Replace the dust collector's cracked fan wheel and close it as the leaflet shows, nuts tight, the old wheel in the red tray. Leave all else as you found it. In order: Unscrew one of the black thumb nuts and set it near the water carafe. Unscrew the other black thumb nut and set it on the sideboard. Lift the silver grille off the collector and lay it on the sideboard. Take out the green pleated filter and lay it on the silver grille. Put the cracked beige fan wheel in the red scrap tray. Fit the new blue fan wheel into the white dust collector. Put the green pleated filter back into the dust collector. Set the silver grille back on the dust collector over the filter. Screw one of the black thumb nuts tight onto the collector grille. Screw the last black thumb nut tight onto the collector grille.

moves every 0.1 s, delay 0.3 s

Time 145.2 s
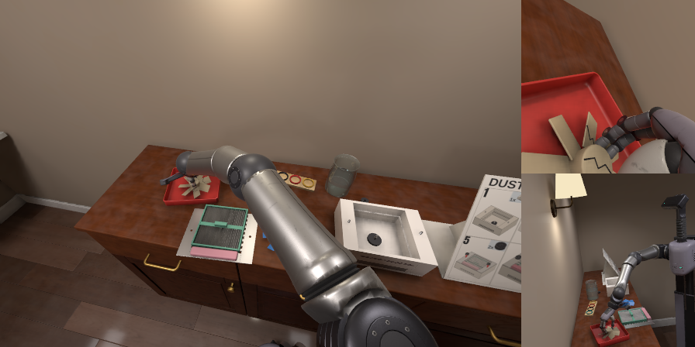C546 R439651386499600501467499595031t513516604i520560605m506560606r492536547e499574319 E467546

hold
hold
R499500498
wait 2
Rt500511498i499495499m500494498
R500499499t501500500i500499500m500499500
R500499499500501500500t500499500i500501500m500501500
R500498499t500498500i500503500m500503500
R500497499t500497500i500504500m500504500
R500493499t500494500i500508500m500509500r500499502
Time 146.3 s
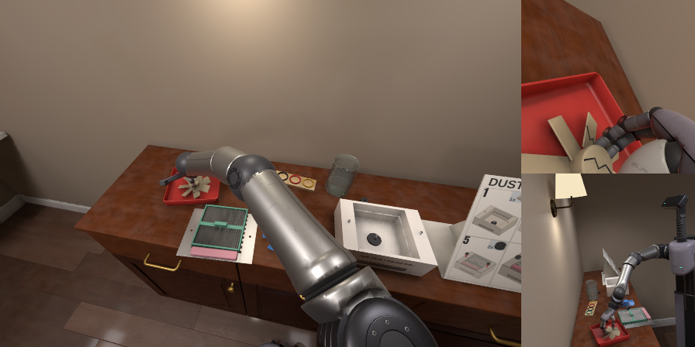C546 R439651386499600501468499595034t513514604i520560605m506561606r492536547e498574319 E467546

R501482498501501500500t500495500m500507500r500499504
R502473497503501501500t500498500r500499504
R506473493506503503500r500499505e499460493
R511482490509504506500r500499504e491455484
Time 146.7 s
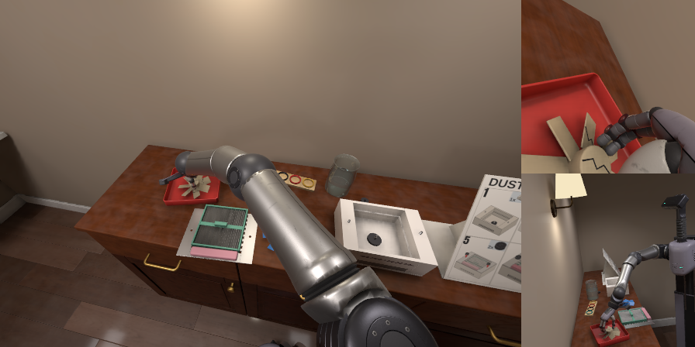C546 R439649386499600501468499595046t513509604i520568605m506568606r492535549e499572319 E467546

R516489488511506508500r500499503e483457477
R519492488511506508500r500500502e485465478
R522494486512507509500
R523496484513508510500
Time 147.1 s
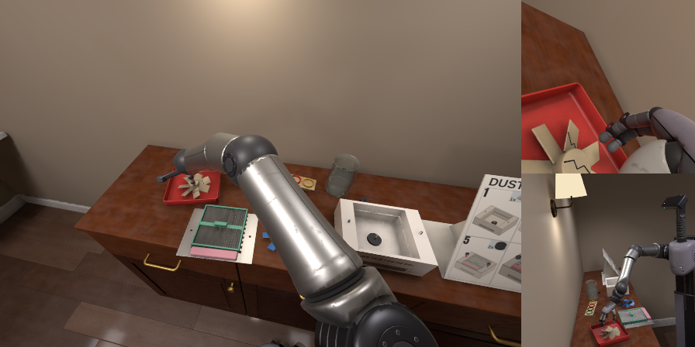C546 R442642384494599511473487595048t513509604i520569605m506570606r492534554e496558314 E467546

R523497483515508513500
R524497481516508515500
R532497475519511518500
R541497468519513520500
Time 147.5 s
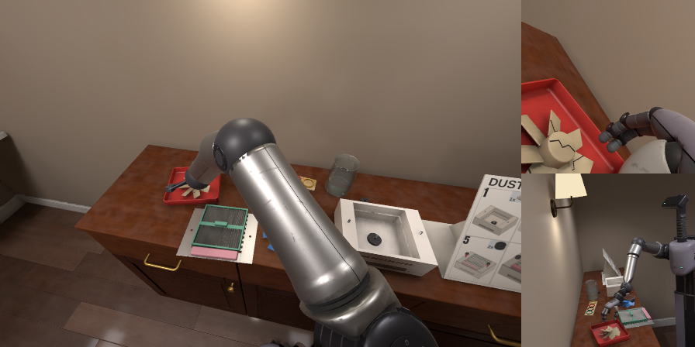C546 R449640380486596525482473595048t513509604i520569605m506570606r492534555e497551312 E467546

R550497462516516520500
R554497461509517517500
R556498461502519511500
R557499462496519507500
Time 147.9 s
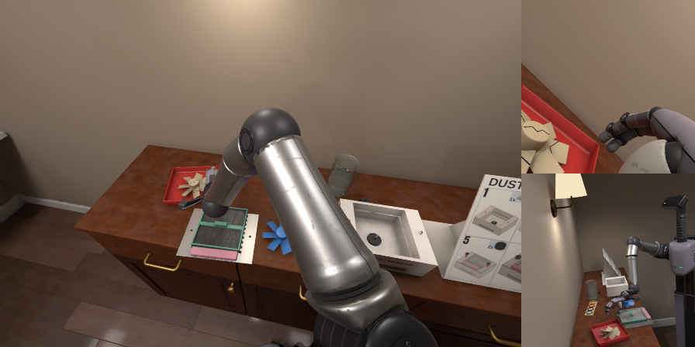C546 R463639371470582550506450586048t513509604i520569605m506570606r492534555e507550317 E467546

R557500463493520505500
R557500463490520504500
R557501464484520501500
R556502466478520498500
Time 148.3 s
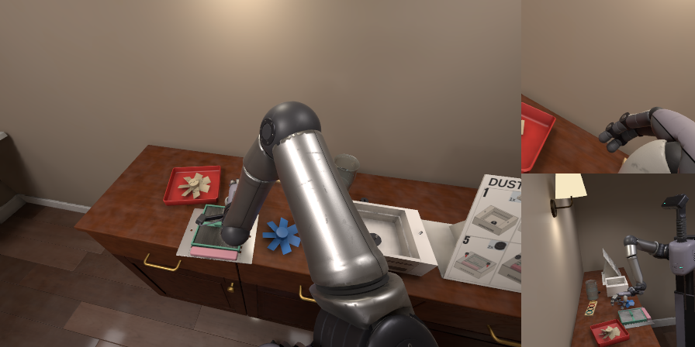C546 R482638358472579555531453583048t513509604i520569605m506570606r492534555e515548319 E467546

R552503469472519495500
R547504472469517494500
R541504475468516492500
R536504478470514492500e531484486
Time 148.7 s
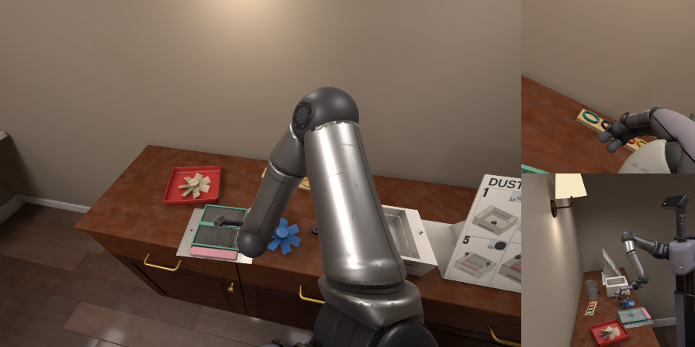C546 R502639346484590541550472582048t513509604i520569605m506570606r492534555e528541318 E467546

R528503482475512493500e522490490
R520503487482509495500
R510501492489505497500
R504500496495502498500
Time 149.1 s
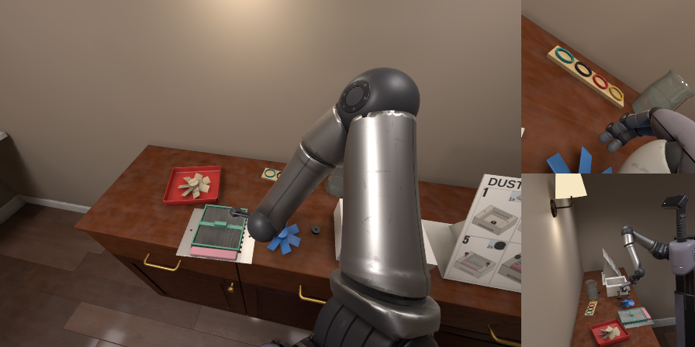C546 R516641337497600509562495578048t513509604i520569605m506570606r492534555e540535313 E467546

hold
hold
hold
R499500500
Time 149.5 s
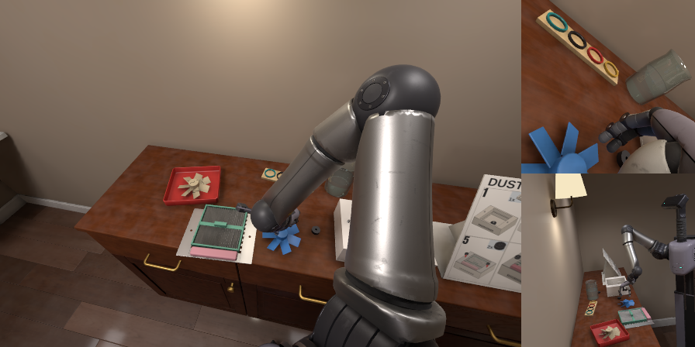C546 R519642335500600500566500575048t513509604i520569605m506570606r492534555e542534312 E467546

hold
R498505500
R498512500
R497518500
R498520500
R498519499
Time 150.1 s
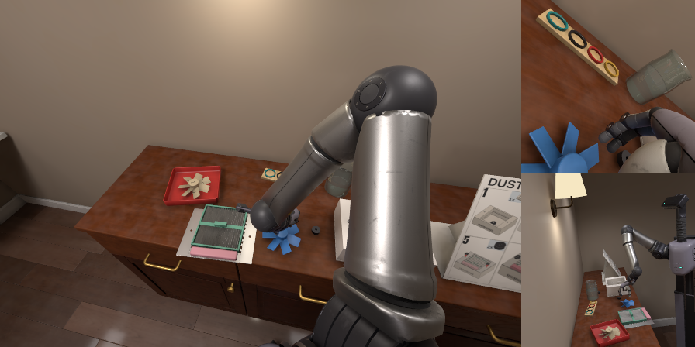C546 R518643335500600500566500575048t513509604i520569605m506570606r492534555e541534313 E467546

R499517499
R500511498
R500505499
hold
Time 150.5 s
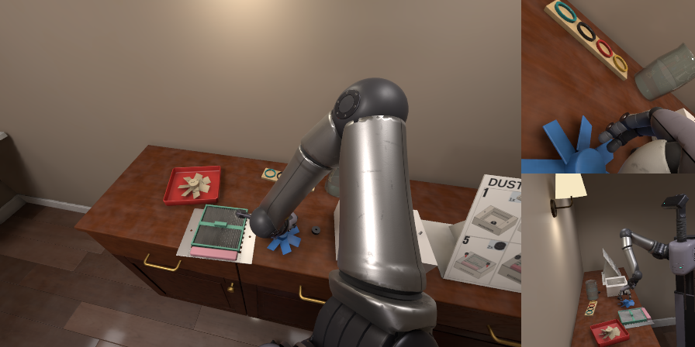C546 R518650335500600500566500575048t513509604i520569605m506570606r492534555e537541317 E467546

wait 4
R499499500
hold
hold
hold
Rt500505500i500495500m500494499
hold
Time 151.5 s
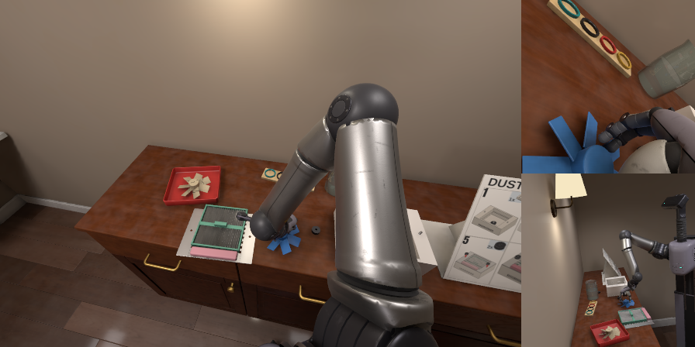C546 R518652335500600500566500575048t513509604i520569605m506570606r492534555e537542318 E467546

Rt500505500i500495500m500495500
Rt500504500i500495500m500495500
Rt500504500i500495500m500495500
Rt500504500i500495500m500495500
Rt500499500i500495500m500501500
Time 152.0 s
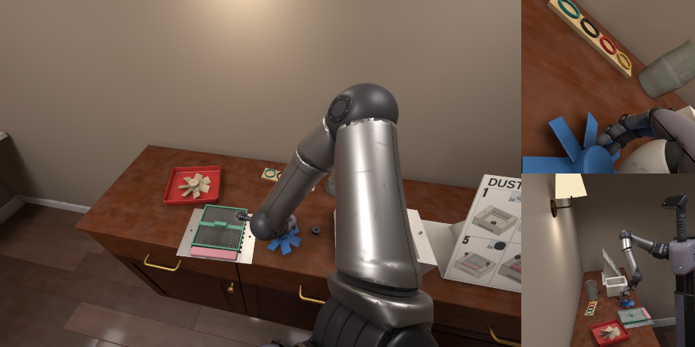C546 R518652335500600500566500575038t513513605i520564605m506564605r492534555e537542318 E467546

Rt500503499i499499499m500498499
Rt500512498i499496499m500495498r500500498
Rt501520495i499493498m499491497
R499495499t502521495i499491498m499490497r500500497
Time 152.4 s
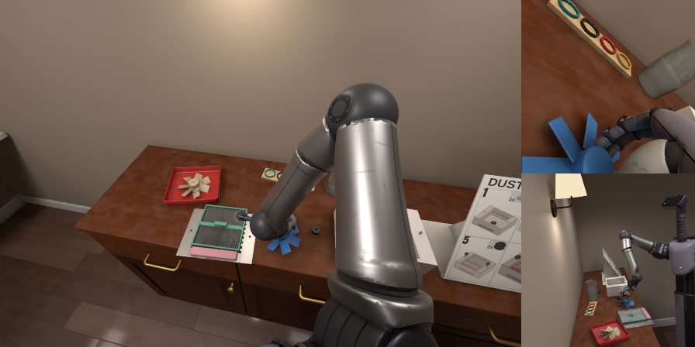C546 R518652335500600500566500575034t513514605i520559606m506562605r492534555e537542318 E467546

R499485499i499490498
R499471499m500489497r500500498
R500456499r500500498
R500446501500499500500t501520495m500490497r500500498
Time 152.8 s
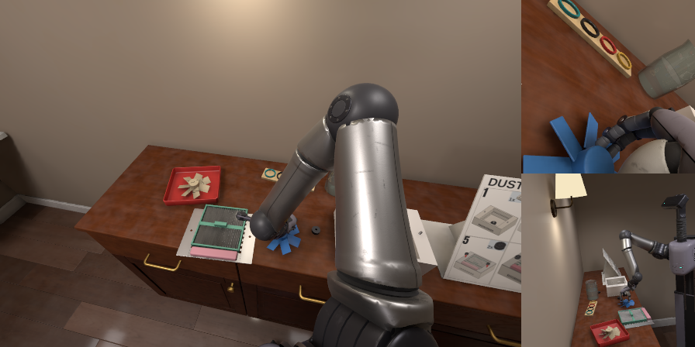C546 R518651335500600500566500575031t513517604i520560605m505561605r492534553e537541317 E467546

R499441505500496500500e530466462
R497445515500490500500r500500498e532473463
R495455529500481500500e531485471
R494468543500472499500
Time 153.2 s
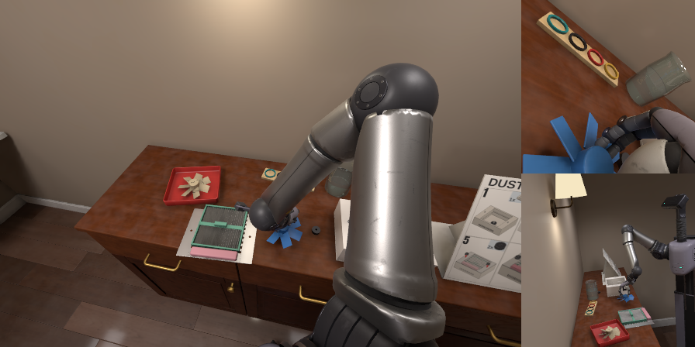C546 R518636336500600500565500576031t513517604i520559605m505561605r492534550e545529307 E467546

R493482552500467499500r500501498
R493492552501466499500
R494497544501471500500
R496499532501479500500
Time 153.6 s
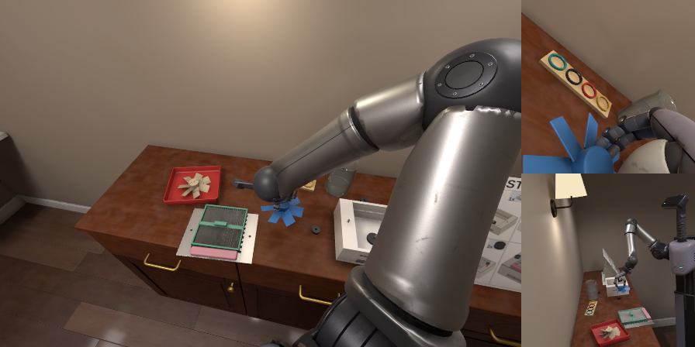C546 R516621347500600500545501589031t513517604i520559605m505561605r492534549e555525300 E467546

R497499517501488500500
hold
hold
hold
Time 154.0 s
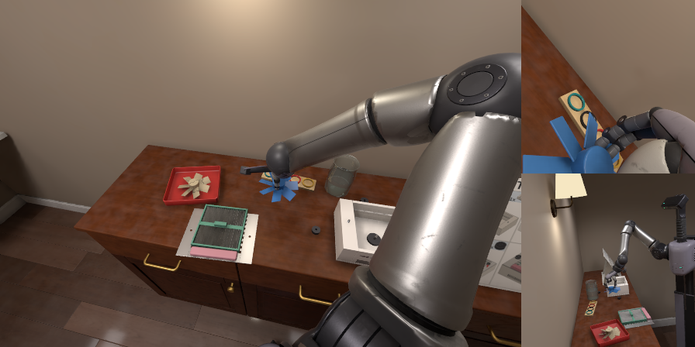C546 R514620361500600500515500599031t513517604i520559605m505561605r492535547e557529301 E467546

hold
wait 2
R499500499
hold
hold
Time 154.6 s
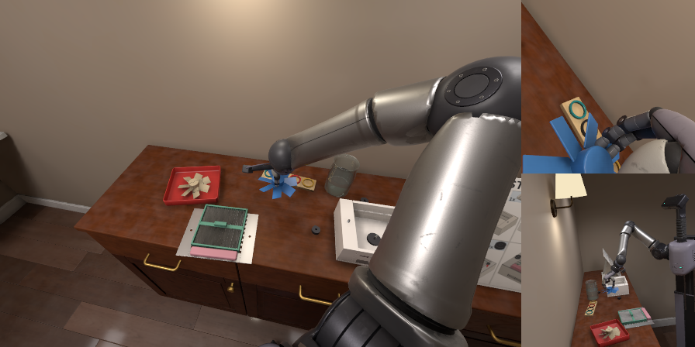C546 R514620362500600501512500599031t513517604i520559605m505561605r492535547e558529302 E467546

hold
B498499497
B491495487
R500499498 B481490470
B470485453
B461481440
B456479434
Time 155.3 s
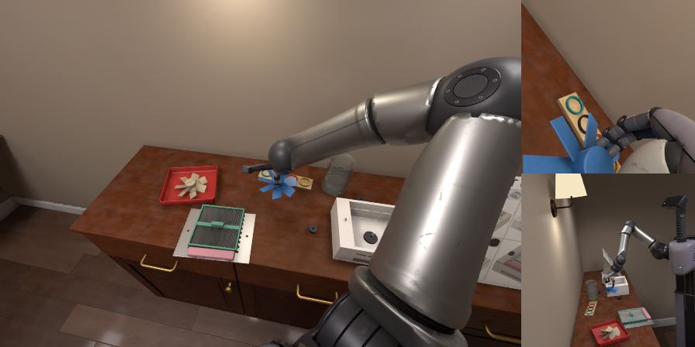C546 R515621362501600500512500599031t513517604i520559605m505561605r492535547e560529301 E467546

B456479433
B460481437
B467484447
B476488462
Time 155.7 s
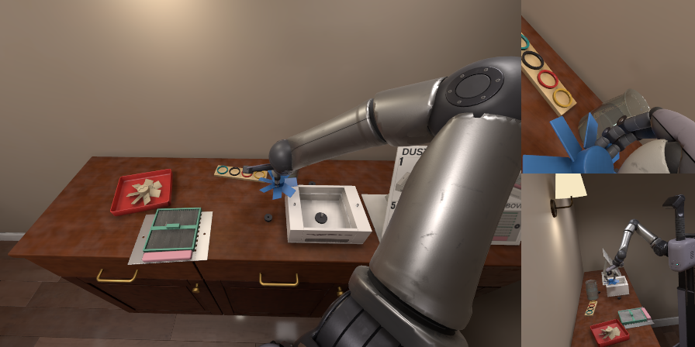C546 R514620362500600500512500599031t513517604i520559605m505561605r492535547e557529302 E466546

B488494481
hold
hold
hold
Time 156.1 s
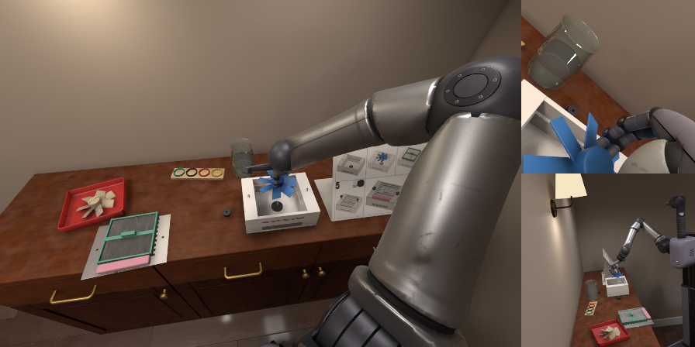C545 R513620362499600501512499599031t513517604i520559605m505561605r492535547e555529303 E466546

hold
hold
hold
hold
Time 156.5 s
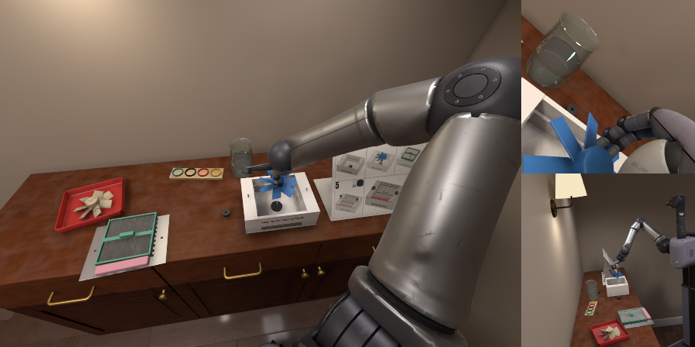C546 R514620362500600500512500599031t513517604i520559605m505561605r492535547e558529301 E467546

R498512500
R499525500500500499500
R500540500
R499546500501500499500
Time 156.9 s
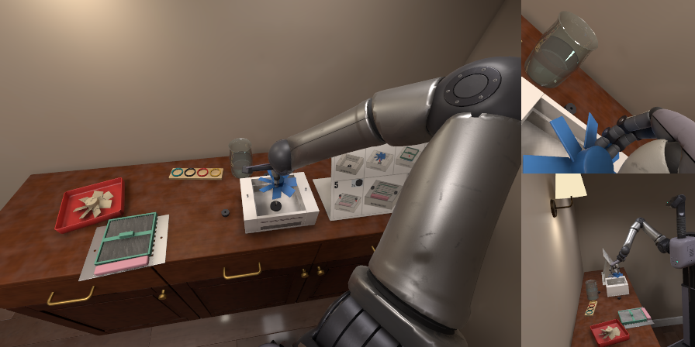C546 R514621362500600501512499599031t513517604i520559605m505561605r492535547e558529302 E467546

R499542499
R499534499t500520495r500501500
R500523499e501519513
R500517499
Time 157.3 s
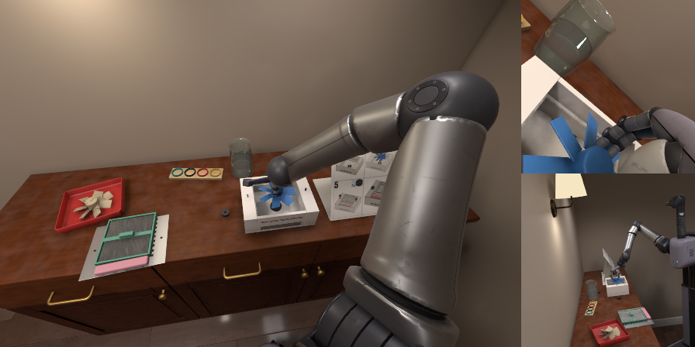C546 R514636362501600501512499599031t513517604i520559605m505561605r492535547e554537311 E467546

R500509499
hold
R499500499
hold
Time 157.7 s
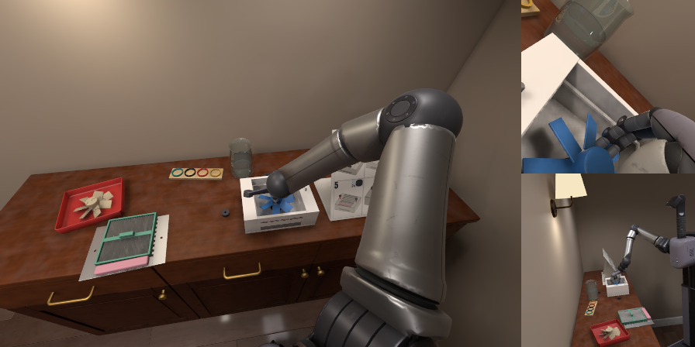C546 R514643362501600501512499599031t512516604i520559605m505561605r492536547e554542314 E467546

hold
R500506499
R500511499
R499513500
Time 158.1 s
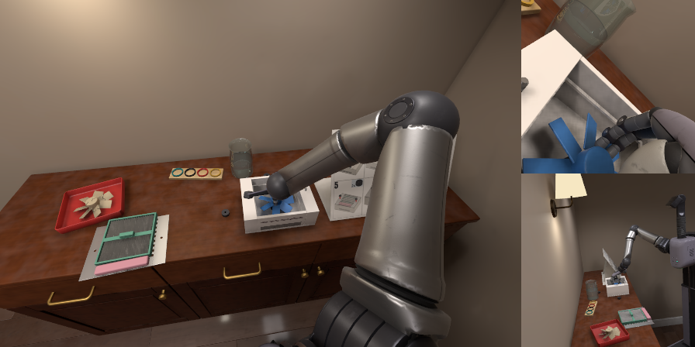C546 R514644362501600501512499599031t512517604i520559605m505561605r492536547e554543315 E467546

R499510500t503520496
R499506499
hold
hold
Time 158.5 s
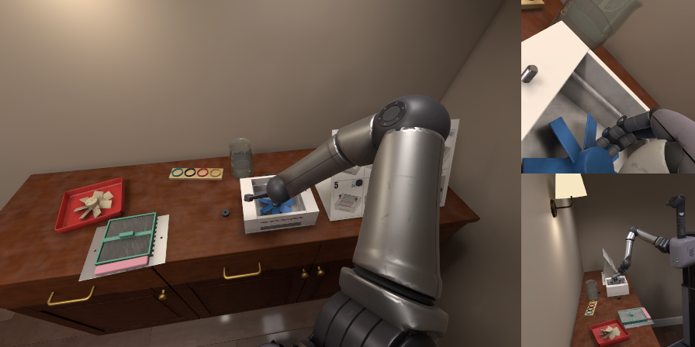C546 R514647362501600501512499599031t512516604i520559605m505561605r492536547e554546317 E467546

hold
Rt501510498i499495499m500495499
R500502499499501500500t500501500i500500501m500499500
Rt500499500i500502500m500501500
R500501499t500497500i500503500m500503500
R499498499t500497500i500504499m500504500
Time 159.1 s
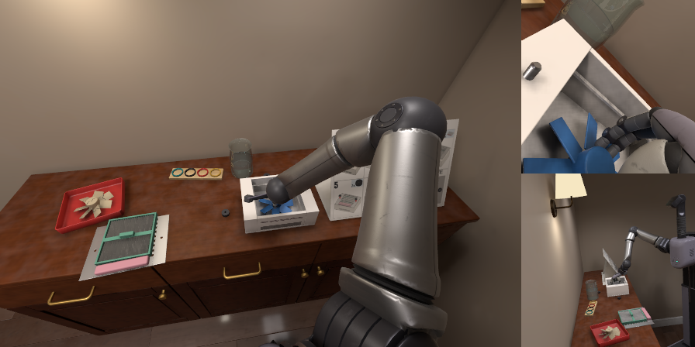C546 R514648363501600501512498599032t512515604i520560606m505561605r492536547e554546317 E467546

R499493499t500494500i500507500m500507500r500499502
R499482499t501496500i500506500m500505500r500499504
R499469499t501498500r500499504
R499452499r500499505e508470476
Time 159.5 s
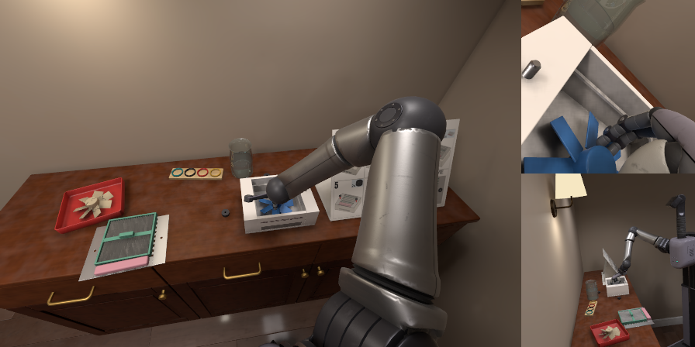C546 R514648362501600501513499599039t512513605i520563605m505565605r492536547e553546317 E467546

R497443497503500501500r500499504e509467471
R485454493511499504500r500499503e511480479
R470472488521498508500r500500502e508499496
R458488486528496511500e502518513
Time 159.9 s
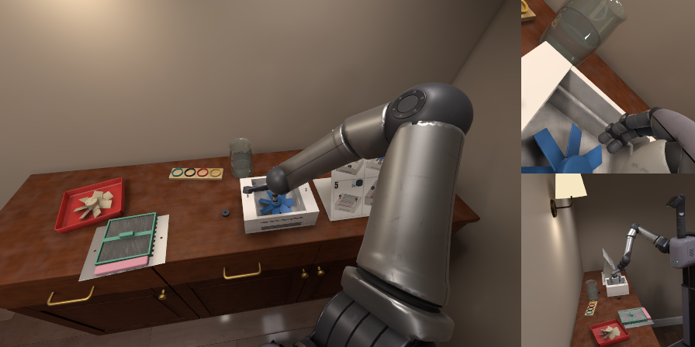C546 R514633362501600502513498599046t512510605i520568605m505569605r492534553e556536309 E467546

R452494485531495513500
R445495484531495514500
R439496482528494515500
R433498480520493513500
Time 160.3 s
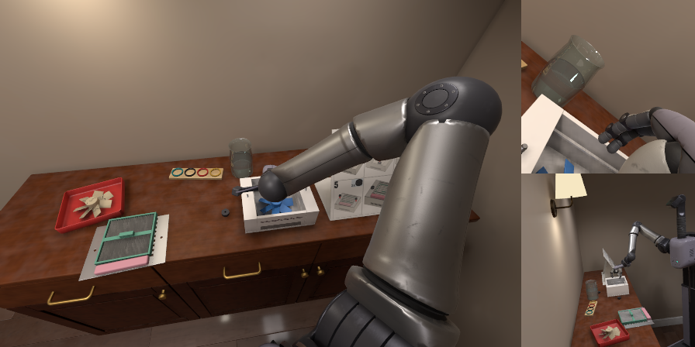C546 R504626360492596525511476596046t512510605i520568605m505569605r492534555e557536309 E467546

R431500480512492511500
R431500481505492509500
R432500482501492508500
R433500483498491507500e456511502
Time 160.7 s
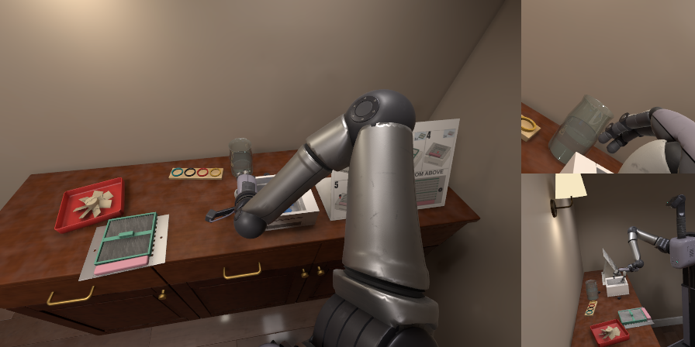C546 R483624354475582551511450586046t512510605i520568605m505569605r492534555e544544319 E467546

R433500483498491506500e459512500
R433500483498491506500e460512498
R433500483498492505500e459513495
R432500483497492504500
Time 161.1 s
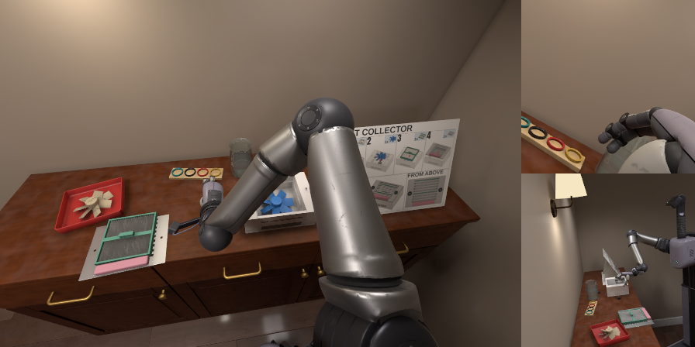C546 R456625348461578548506450586046t512510605i520568605m505569605r492534555e522549321 E467546

R432500483495492500500
R433500484490493492500
R435500486486494484500
R440500488482495477500
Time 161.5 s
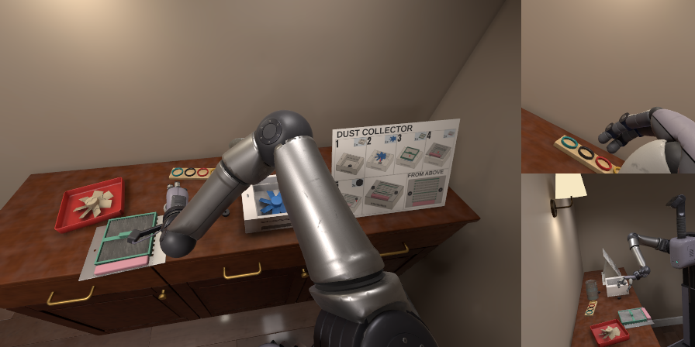C546 R432625342454578541500453588046t512510605i520568605m505569605r492534555e507554319 E467546

R446500489480496474500e461512479
R453500490480496474500
R457502491481496476500
R467515493484496481500
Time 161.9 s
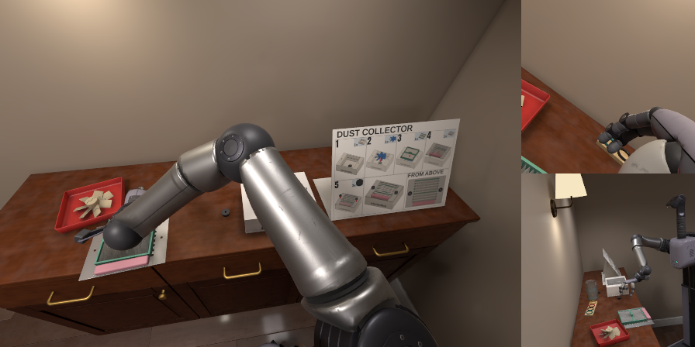C546 R411626337473593523486473595046t512510605i520568605m505569605r492534555e493555311 E467546

R477532494489497486500
R488542497494498492500
R495541499
R499529500
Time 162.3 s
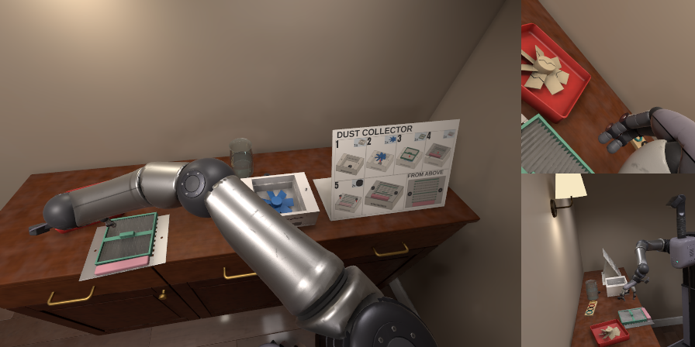C546 R400631334497600502478497598046t512510605i520568605m505569605r492534555e480568303 E467546

hold
hold
hold
hold
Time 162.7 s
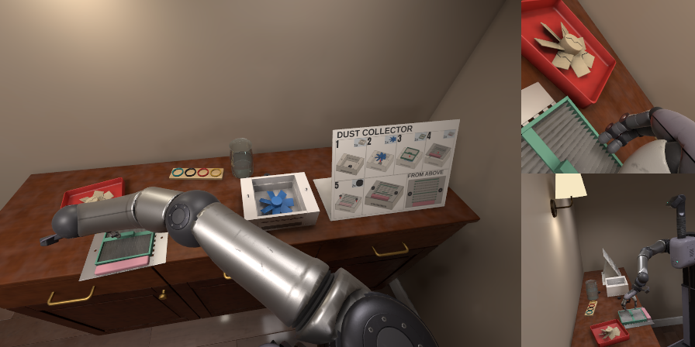C546 R398643333500600500477500597046t512510605i520568605m505569605r492534555e476577299 E467546

hold
R501499500
R502498500
hold
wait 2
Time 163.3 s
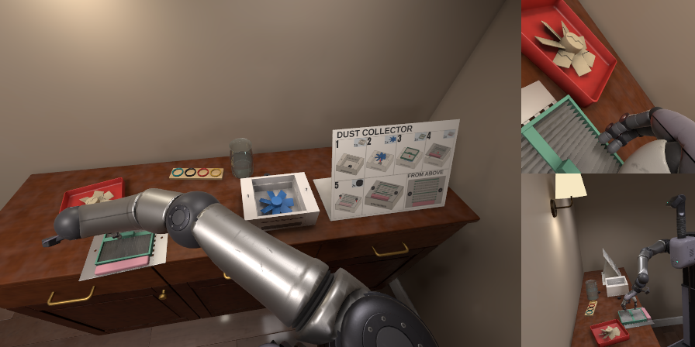C546 R398643334500600500477500597046t512510605i520568605m505569605r492534555e476577299 E467546

R500508499500501500500t500502500i500498500m500498500
R501517498500502500500t500505500i500495500m500495500
R501524497500502500500
R501521498t500505500i500495500m500495500
R500514499t500504500i500495500m500495500
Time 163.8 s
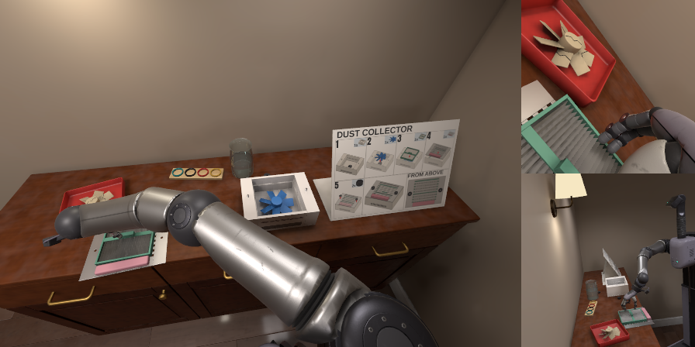C546 R399644334500600500478500598045t512510605i520567605m505568605r492534555e476579299 E467546

Rt500504500
Rt500502500i500499500m500499500
Rt501508498i499496499m500496499r500500499
Rt500502500i500498500m500499500r500499500
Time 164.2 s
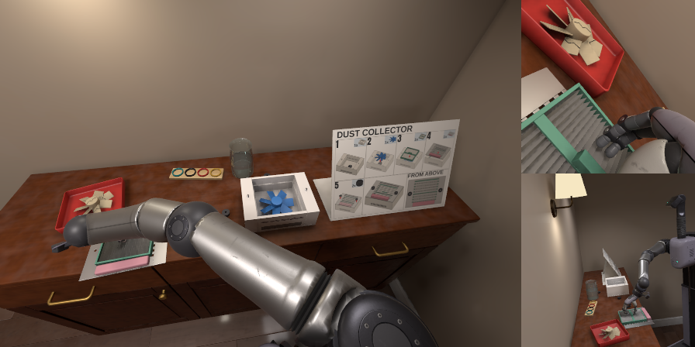C546 R399651333500600500479500598034t513515605i520561605m505562605r492534555e475582297 E467546

Rt500502500i500497500m500497500
Rt499502501i500497501m500496501r500500501
Rt500504500i500495500
Rt500504500i500495500m500495500
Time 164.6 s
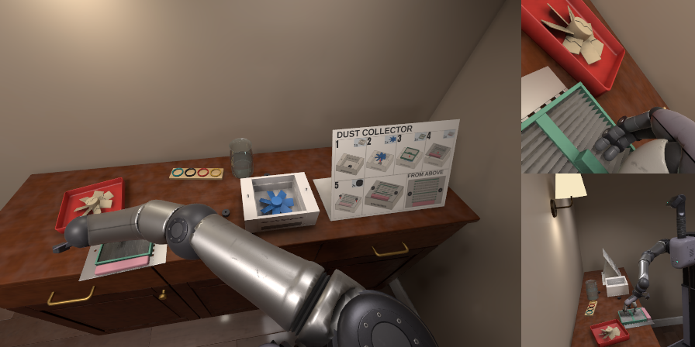C546 R399651333500600500479500598024t513521604i520558605m505558605r492534555e475583297 E467546

Rt500505500i500494500m500494500
Ri500495500m500494500
Rt500504500i500494500m500495500
Rt500505500i500494500m500494500
